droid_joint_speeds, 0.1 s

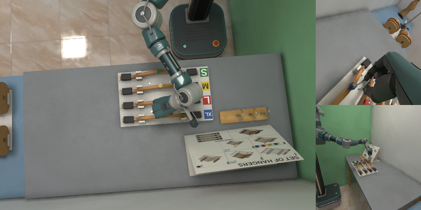R joints 70 37 -71 66 36 -97 100, 666 -326 970, 0 1 -100, 25 -97 -1, 0, tips 11 35 123, 17 57 124, 6 44 67, -10 41 60, -21 40 54. Torso joints 768. Base. Camera 782 -353 2119, -13 1 -99, 9 100 -1

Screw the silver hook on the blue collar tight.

[-0.07, 0.24, -0.02, 0.38, 0.02, 0.31, -0.43, 0.95, 0.000, 0.000, 0.000, 0.000, 0.000, 0.000, 0.000, 0.000, -0.010, 0.000, 0.000, 0.000, 0.000, 0.000, 0.000, 0.000, 0.000, 0.000, 0.00]
